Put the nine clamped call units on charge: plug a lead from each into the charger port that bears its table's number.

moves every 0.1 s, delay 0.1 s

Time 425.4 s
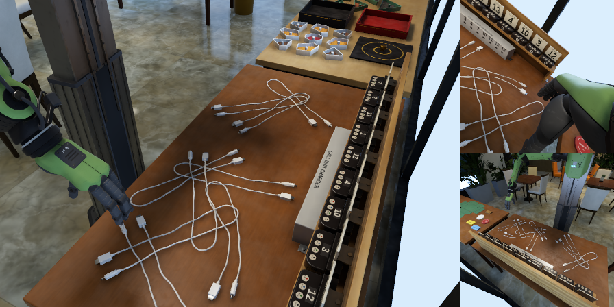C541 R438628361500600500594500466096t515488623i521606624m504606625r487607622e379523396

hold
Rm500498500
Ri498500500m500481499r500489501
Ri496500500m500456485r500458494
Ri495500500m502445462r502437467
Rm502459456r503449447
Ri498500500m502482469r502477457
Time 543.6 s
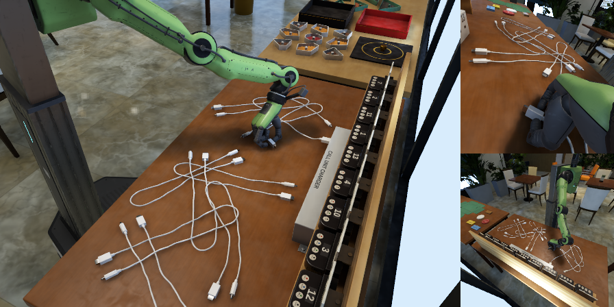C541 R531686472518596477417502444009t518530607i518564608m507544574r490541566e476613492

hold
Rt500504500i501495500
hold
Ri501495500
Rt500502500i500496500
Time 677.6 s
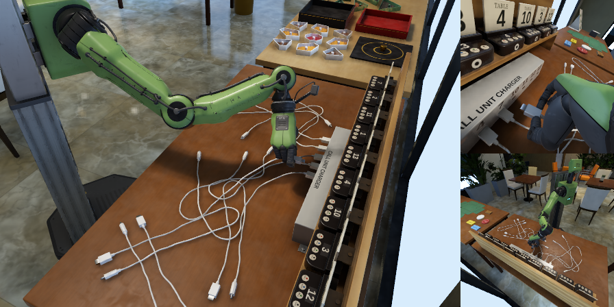C541 R542666432524597497474504403005t519533606i519561608m507545563r490544555e465639451

B522501513
R497498498
R498498498
hold
hold
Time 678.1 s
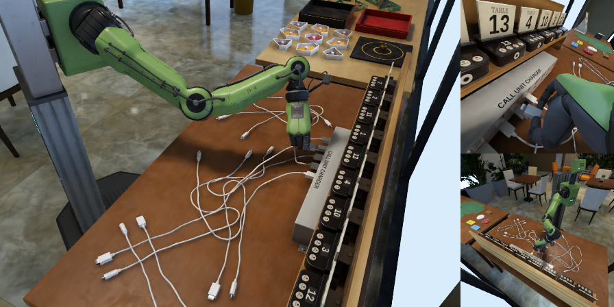C541 R554666445524597498479503402005t519533606i519561608m507545563r490544555e477640461

hold
hold
hold
R489504488497504502500
R479510476492507503500
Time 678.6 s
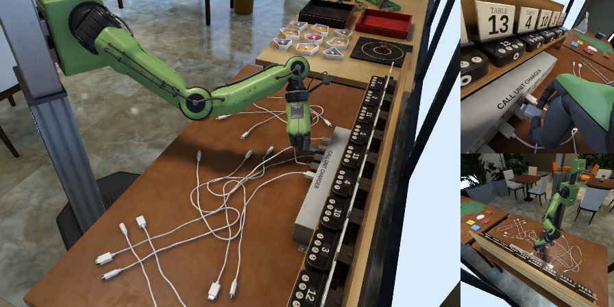C541 R554666445524597498478504402005t519533606i519561608m507545563r490544555e477639461

R473515467488507503500
R472517464486506503500
R477517466490510502500
R484516472496514500500
R494511483502516499500
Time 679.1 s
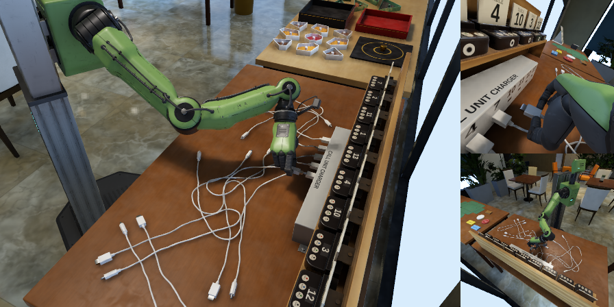C541 R541674427518596477463485408005t519533606i519561608m507545563r490544555e469643451

R502507492507515498500
R509506495507509497500
R511507495505502497500
R508505496503499498500
hold
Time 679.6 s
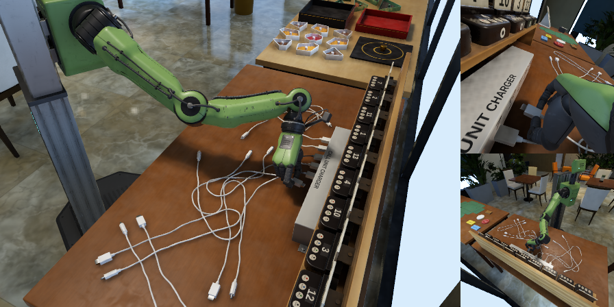C541 R543678423517597482448494415005t519533606i519561608m507545563r490544555e474639455

hold
hold
hold
R504500500502499500500
R508499499504497500500
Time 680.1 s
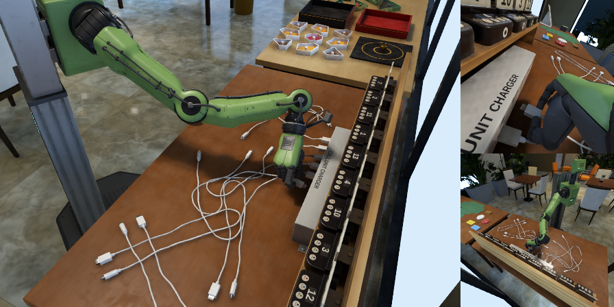C541 R544679422518597483449495414005t519533606i519561608m507545563r490544555e474639456

R508499499504497500500
R506500498502498499500
R505500497500498498500
R504500497
R504500497500498498500
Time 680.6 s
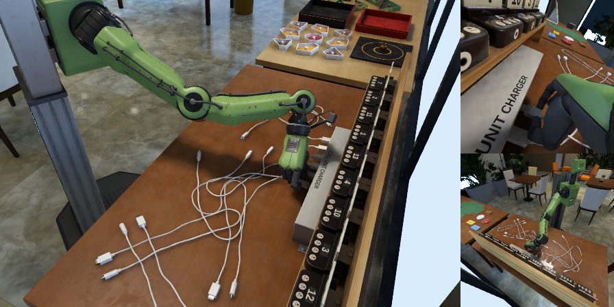C541 R547679421520597488452499412005t518533606i519561608m507545563r490544555e476637457

R504501497
R504501498
hold
hold
hold
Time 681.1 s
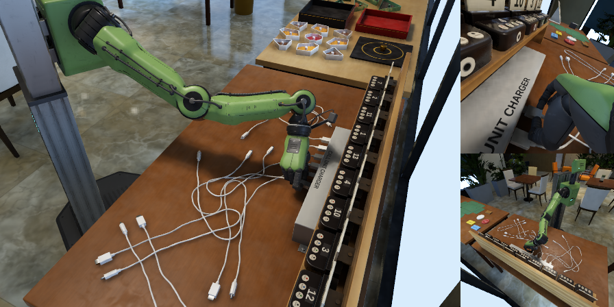C541 R548678421522597489454500411005t517533606i519561608m507545563r490544555e476636457

hold
hold
R502502499
R503503498500499499500
R504503498
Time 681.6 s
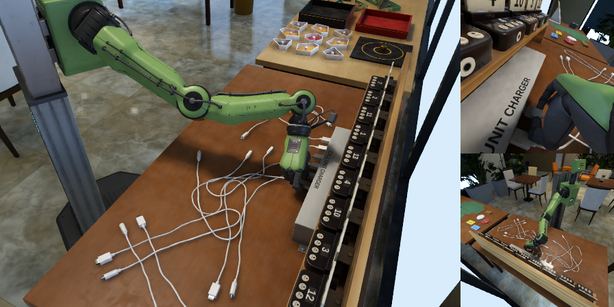C541 R548678421522597489454500411005t517533606i519561608m507545563r490544555e476636457

R505503498
hold
hold
R503503499500500500500
hold
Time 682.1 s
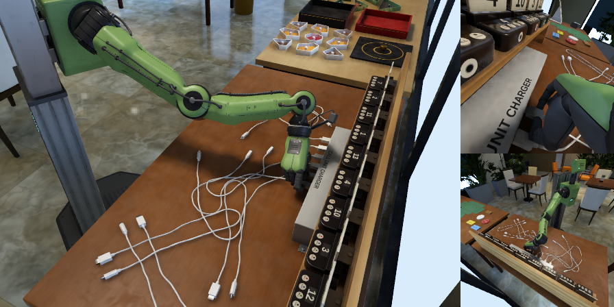C541 R549679420523597489454501411005t517533606i519561608m507545563r490544555e476636457

hold
hold
R502502499
hold
hold
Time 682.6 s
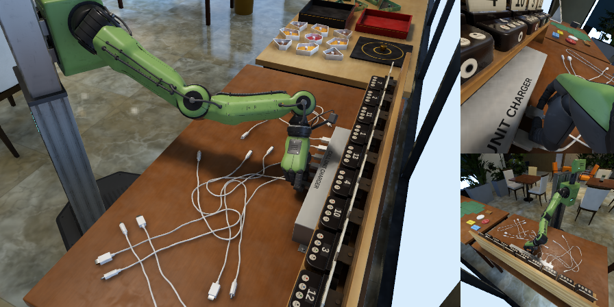C541 R549679420523597489454501411005t517533606i519561608m507545563r490544555e476636457

hold
Rt503510495i502488493
Rt500502499i500498499
Rt500499500i500501500
Rt500497501i499503500
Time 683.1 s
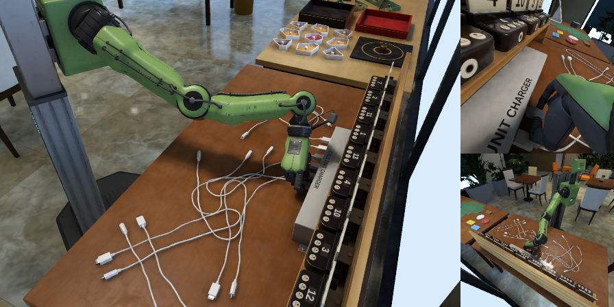C541 R549679420523597489454501411006t516533606i519562608m507545563r490544555e476636457

Rt501495501i500504500
hold
R499502501t501496501
Rt501496501
hold
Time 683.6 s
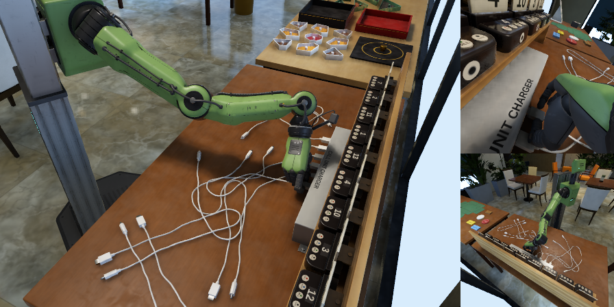C541 R550679420523597490454501411011t516530606i519566608m507545563r490544555e477636457

Rt501496501
hold
Rt500497501
R497502502499500501500
R493502503498501502500
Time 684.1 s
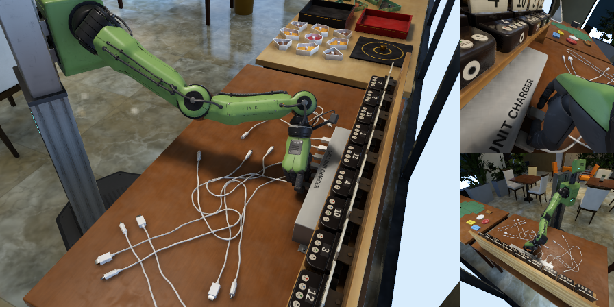C541 R550679420523597490454501411013t517527606i519566608m507545563r490544555e477636457

R489501504497502504500
R487500504497502504500
R489500504497502503500t499499501
R494499502t500501500m500500501r500499501
Rt500502500i499500500m500499505r500498505
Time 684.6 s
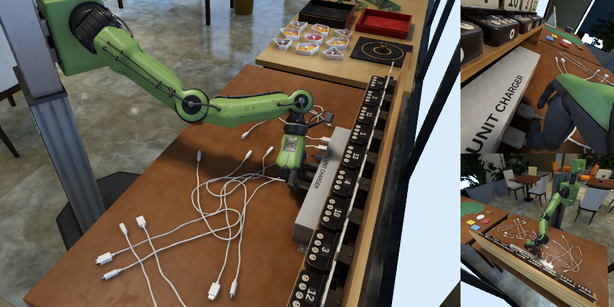C541 R545679421518597485452496412015t517526607i519566608m507545563r490544555e475638456

R499500500m500498507
Rm500498508r500499505
Rm500500506r500499505
Rm500500504r500499505
R500499500r500499504
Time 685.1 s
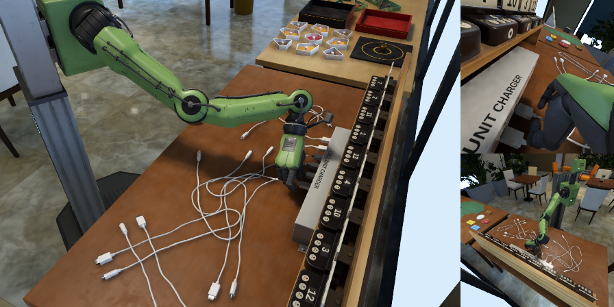C541 R545679421518597484452495413012t517528607i518566608m507544572r490541563e474639455

Rt501500500m500500501
Rm500500501
hold
hold
R499501500t500505500i501494500
